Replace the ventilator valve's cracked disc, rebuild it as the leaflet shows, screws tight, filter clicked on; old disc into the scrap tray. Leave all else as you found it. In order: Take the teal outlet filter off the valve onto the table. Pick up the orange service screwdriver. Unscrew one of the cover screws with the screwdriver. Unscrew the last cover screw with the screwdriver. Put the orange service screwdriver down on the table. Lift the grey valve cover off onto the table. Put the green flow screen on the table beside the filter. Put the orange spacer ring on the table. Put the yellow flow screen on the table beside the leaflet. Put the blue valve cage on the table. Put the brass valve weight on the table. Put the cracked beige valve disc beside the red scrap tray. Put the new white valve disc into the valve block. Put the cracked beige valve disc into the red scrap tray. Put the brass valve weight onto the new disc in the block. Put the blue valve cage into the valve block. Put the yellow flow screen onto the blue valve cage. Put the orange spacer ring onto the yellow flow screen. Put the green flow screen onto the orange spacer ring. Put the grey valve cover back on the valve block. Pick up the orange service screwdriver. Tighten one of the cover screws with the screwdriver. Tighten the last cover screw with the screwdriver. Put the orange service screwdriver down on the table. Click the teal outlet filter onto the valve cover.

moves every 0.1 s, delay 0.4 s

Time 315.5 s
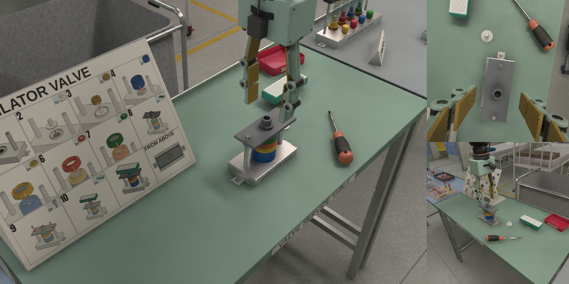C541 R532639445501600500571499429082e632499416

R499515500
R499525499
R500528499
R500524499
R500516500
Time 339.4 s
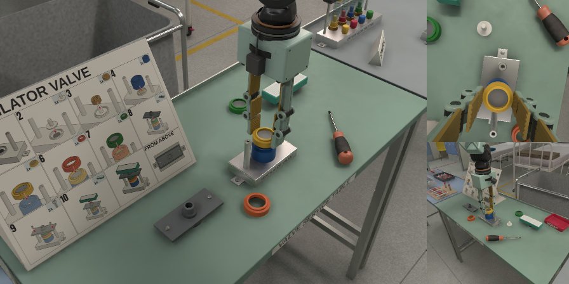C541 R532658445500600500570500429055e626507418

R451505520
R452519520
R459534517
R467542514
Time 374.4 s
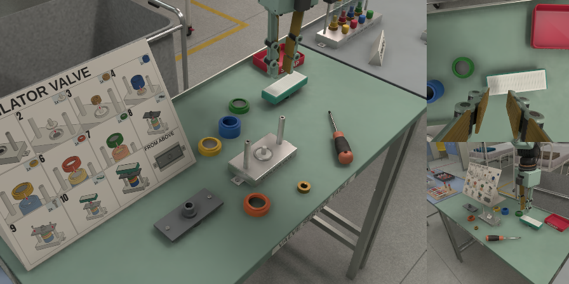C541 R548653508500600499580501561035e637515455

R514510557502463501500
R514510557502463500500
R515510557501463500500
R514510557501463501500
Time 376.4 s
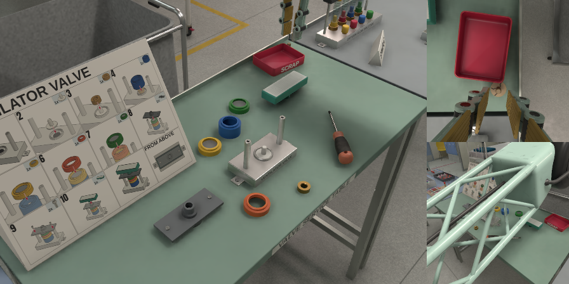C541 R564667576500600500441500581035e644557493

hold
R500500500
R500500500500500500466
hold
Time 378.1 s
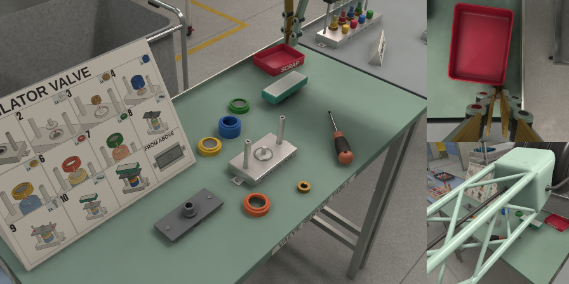C541 R565671576500600500441500581010e644556493

hold
hold
hold
R497498494
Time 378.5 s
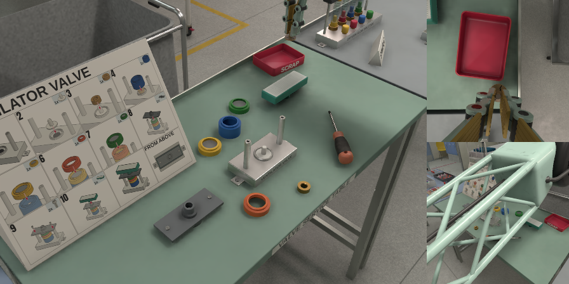C541 R565663576500600500441500581010e645554493

R493497486
R485497473
R480498464
R478499460
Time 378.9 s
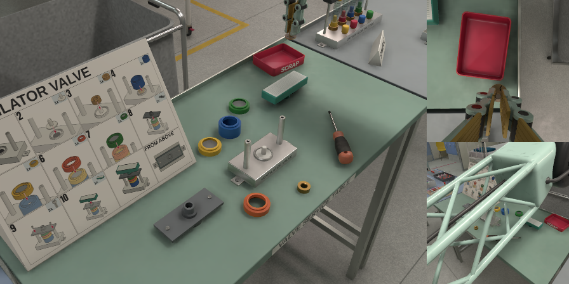C541 R565663576500600500441500581010e645554493

R481500465500500500500
R487507475
R493516485
R497523494
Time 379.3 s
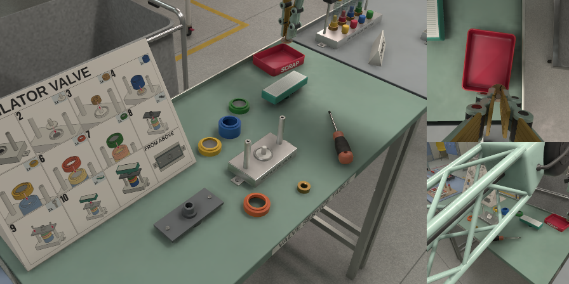C541 R559662564500600500441500581010e641545484

R499523498
R500519500
R500513500
hold
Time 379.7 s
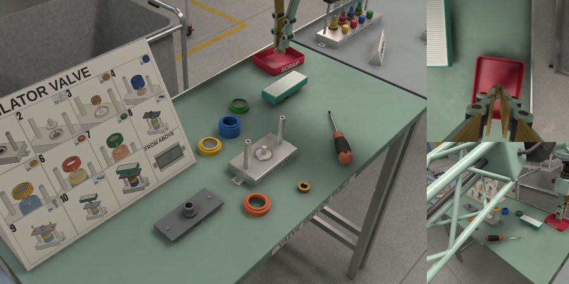C541 R554666555500600500441500581010e638545481

hold
R500501500
hold
R500501500500500500524
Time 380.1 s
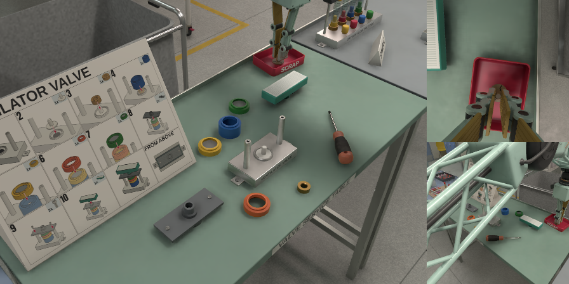C541 R554673555500600500441500581010e637548482

hold
hold
hold
hold
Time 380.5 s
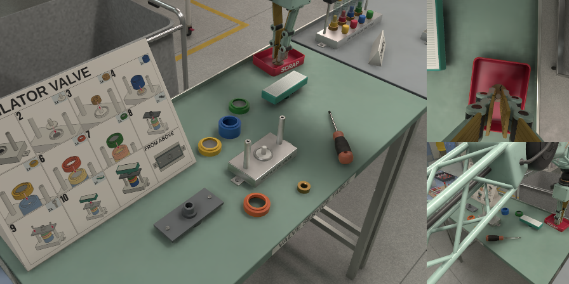C541 R554673555500600500441500581010e637548482

hold
hold
hold
R500492500
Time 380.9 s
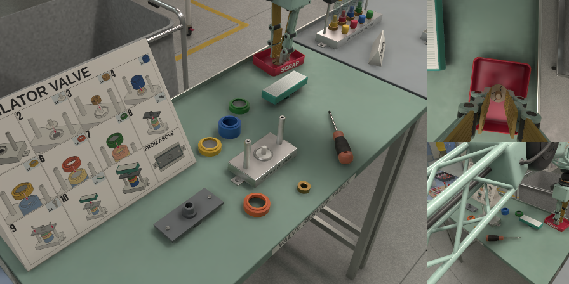C541 R554673555500600500441500581034e637548482

R500483499500500500514
R500475491
R499475480
R499481464
R499486453
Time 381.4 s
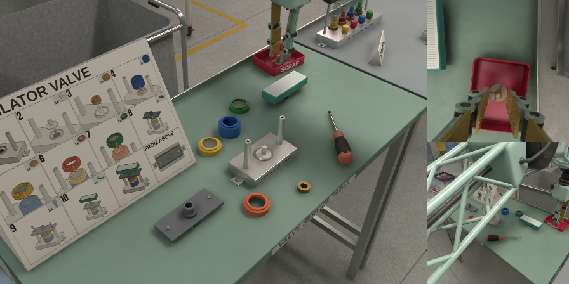C541 R554670555500600500441500581034e638546481

R500489446
R499489445
R499488445499501499500
R499489445
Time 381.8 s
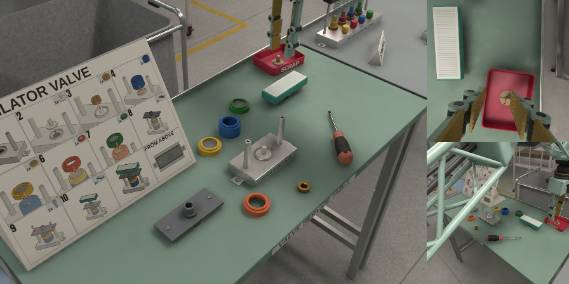C541 R554662542499600501441499581048e639531473

R499489445
R499490445
R499490445
R499489445
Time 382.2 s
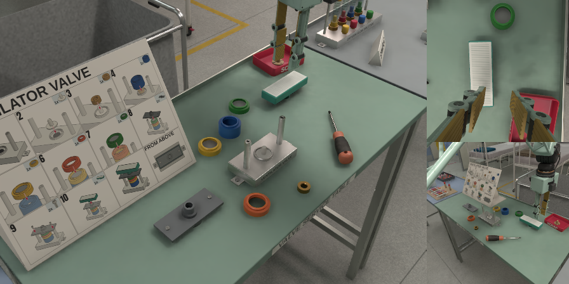C541 R553658519499600501442498581048e639516459

R499489445
R499490446
R499490446
R499490446498501499500
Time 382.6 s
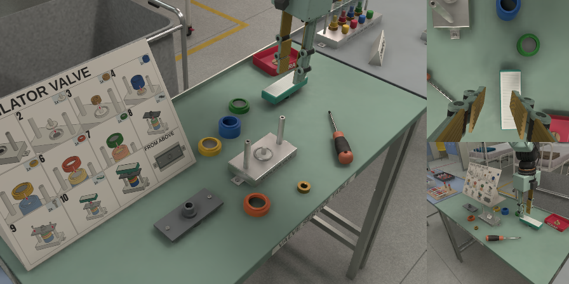C541 R553653496499600502442498581048e640504446

R499490445
R499491445
R498493445
R498498444
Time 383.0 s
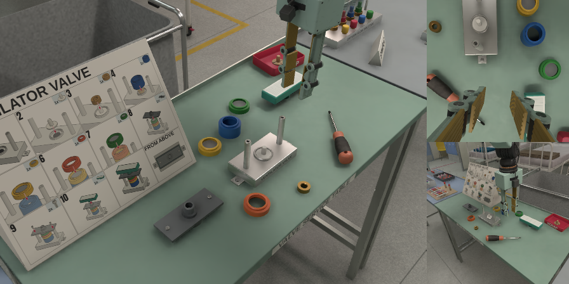C541 R553649474499600501442498582048e641495432

R499508447
R499519450
R499532457
R499539463
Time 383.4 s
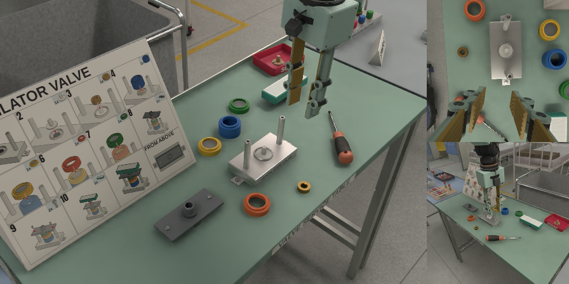C541 R553647451499600501443499582048e641489419

R500539468
R499534474
R500524481
R500515489499501501500
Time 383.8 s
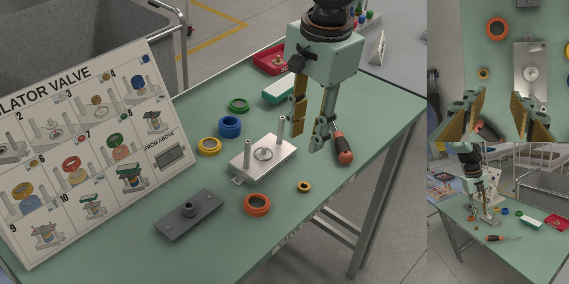C541 R553658433500600501442499582048e636492410

R500506495
hold
hold
hold
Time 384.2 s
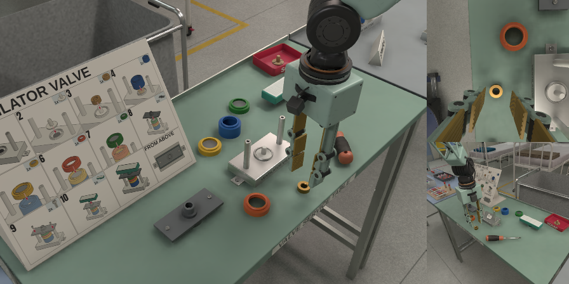C541 R553669424500600501443500582048e631497407

hold
R500507500
R500514500
R500518500
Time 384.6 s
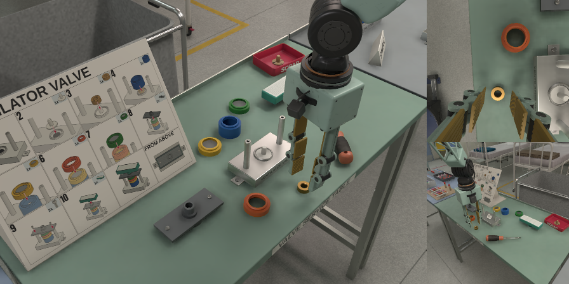C541 R553669424500600500443500582048e631497407

R500513500
R500507500
R500503500
hold
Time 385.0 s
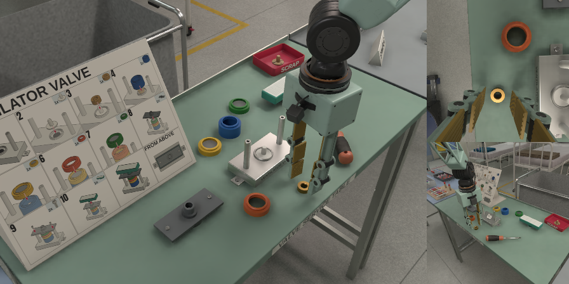C541 R553674424500600500443500582048e628500408

R500500500500500500460
R500500500500500500460
R500500500500500500460
R500500500500500500462
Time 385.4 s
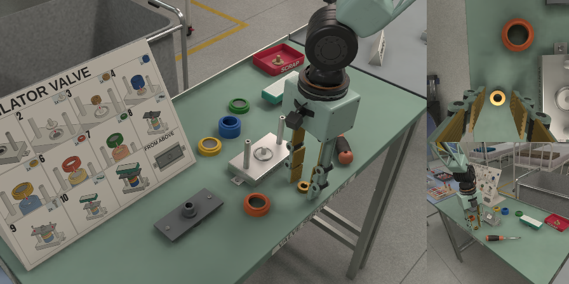C541 R553676424500600500443500582048e628501408

R500500500
hold
hold
hold
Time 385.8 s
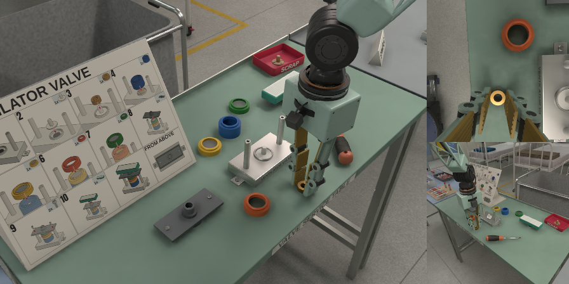C541 R553676424500600500443500582027e628501408

R499492501
R497483503500499500500
R489473511500497500500
R480469521500495500500
R470470531500493499500
R466477536500492500500
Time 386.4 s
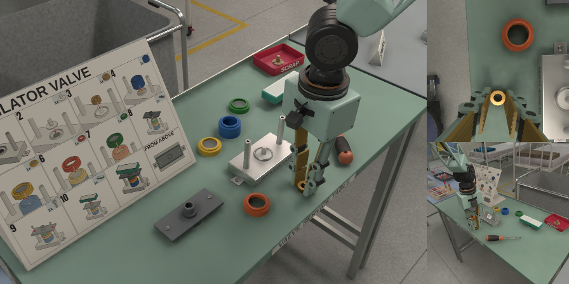C541 R553674424500600500443500582026e629499408

R465487536500492500500
R470494531501493501500
R478501522501495502500
R488505512501497502500
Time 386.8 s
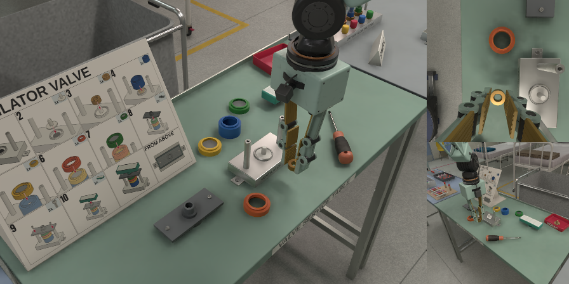C541 R544662433501600500437501577026e629501413

R495505505
hold
hold
R500500500
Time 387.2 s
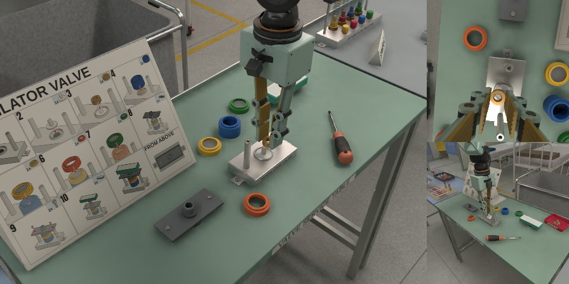C541 R533660444501600499430502572026e625508418

hold
R500505500
R500511500
R500515500
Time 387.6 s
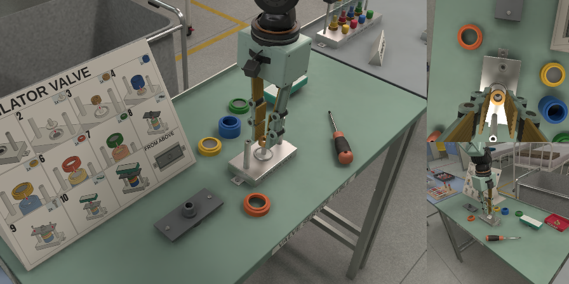C541 R532660445500600500430500571026e625508418

R500514500
R500512500
R500511500
hold
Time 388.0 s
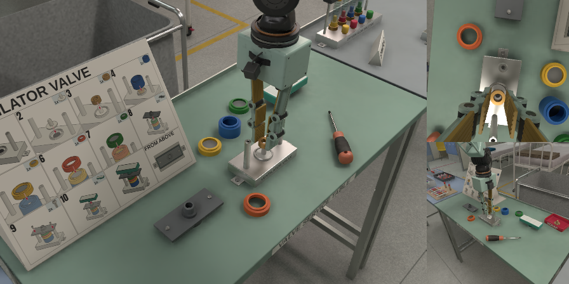C541 R532663445500600500430500571026e623510418

R500502500
hold
hold
R500501500500500500522
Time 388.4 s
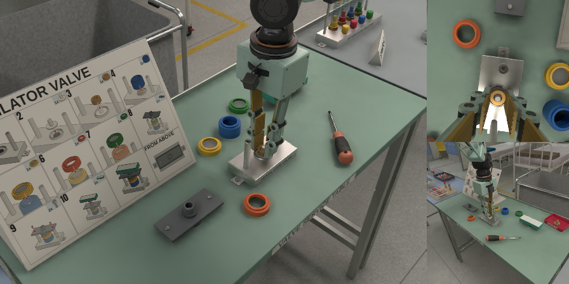C541 R532668445500600500430501571026e622512419

hold
hold
hold
hold
hold
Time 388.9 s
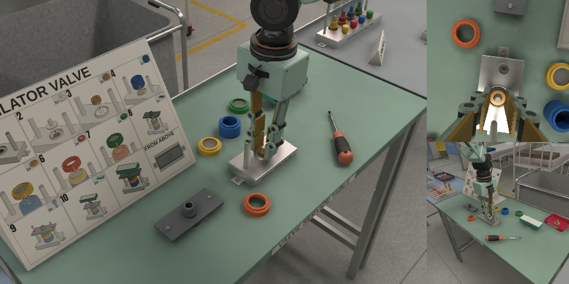C541 R532668445500600500430500571030e622512419

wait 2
R500493500
R499485501
R496478506
R492478512500500500526
R485486524
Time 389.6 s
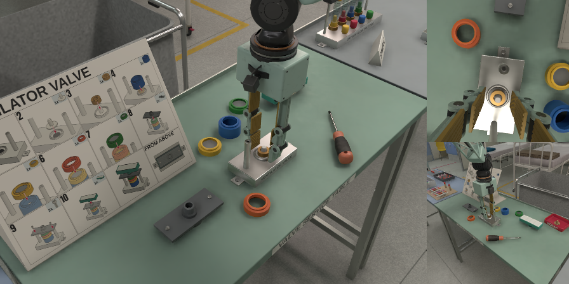C541 R532669445500600500430500571048e622512419

R478495535
R473504543
R473506542
R475507538501500501500
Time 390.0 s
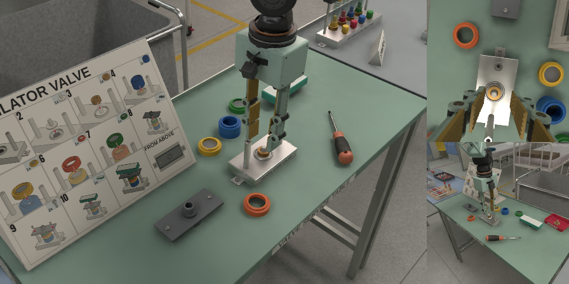C541 R530660448500600500430500571053e624511421

R479509533
R485508523
R491506515
R496503506
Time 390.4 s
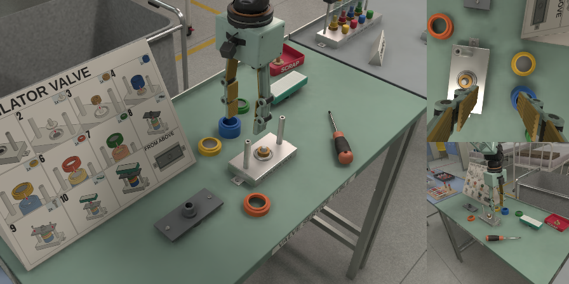C541 R519660464501600499430502571074e617526430

hold
hold
hold
hold
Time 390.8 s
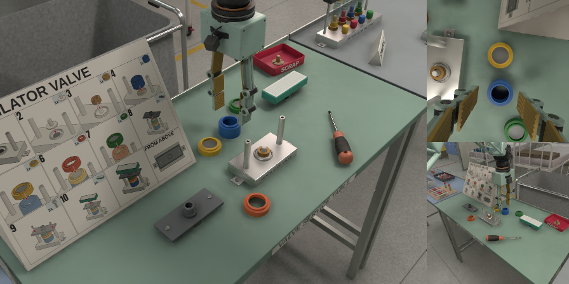C541 R514663473501600499430501571074e615533434

R500506500
R499512500
R499521500
R500524500
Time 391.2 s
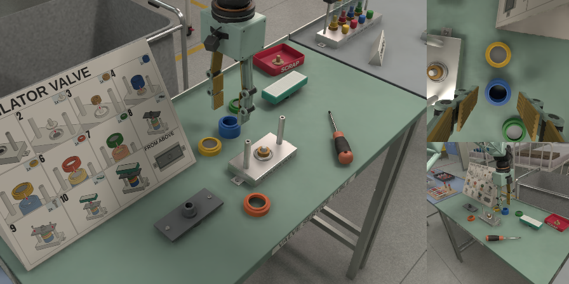C541 R514663473500600500430500571074e615532434

R501521500
R500514500
R500505500
hold
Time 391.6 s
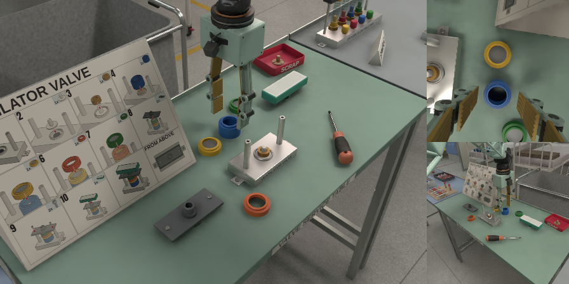C541 R514669473500600500430500571074e613536434

R500500500
R500500500500500500460
R500500500500500500460
R500500500500500500460
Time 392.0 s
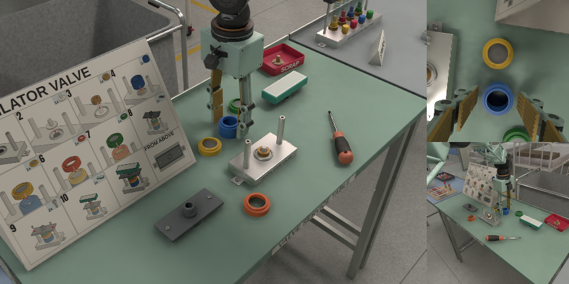C541 R514674473500600500430500571074e613538435

R500499500500500500460
R500500500500500500460
R500500500500500500490
R500500500500500500490
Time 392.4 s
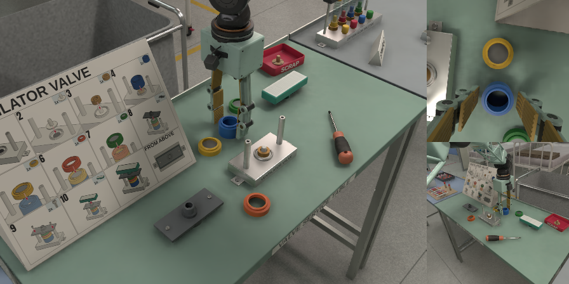C541 R514674473500600500430500571059e613538435

R500500500500500500490
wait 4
R500494500
R501487498
R506477490
R513473480
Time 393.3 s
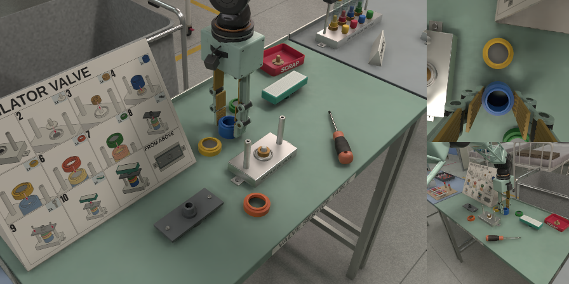C541 R514674473500600500430500571055e613538435

R519472471
R523474465
R525481461
R526486460
